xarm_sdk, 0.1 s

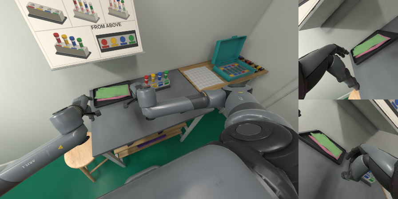R 527 -104 945, 28 0 -96, 96 -1 28, 44, tips 17 17 123, 26 77 125, 6 77 125, -13 40 66. L 531 150 942, 27 1 -96, -96 0 -27, 96, tips 17 12 122, 29 -106 123, 6 -107 124, -18 -107 121. Base. Head -22 51. Camera 121 -28 1411, 58 -24 -78, -37 -93 0
right.set_servo_cartesian([526.7, -104.2, 944.8, 163.9, -0.1, 89.5])
right.set_gripper_position(389)
right.move_thumb(16.8, 16.6, 123.4)
right.move_index(26.3, 77.3, 124.6)
right.move_middle(5.6, 76.7, 124.8)
right.move_ring(-13.1, 40.4, 66.5)
left.set_servo_cartesian([531.1, 149.8, 941.7, -164.4, 0.5, -89.7])
left.set_gripper_position(850)
left.move_thumb(17.4, 12.5, 122.0)
left.move_index(29.1, -106.4, 123.3)
left.move_middle(5.6, -107.0, 124.4)
left.move_ring(-18.0, -107.1, 120.6)
base.move(0.0, 0.0, 0.0)
head.move(-22.0, 51.1)

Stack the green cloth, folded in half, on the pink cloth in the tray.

finish()
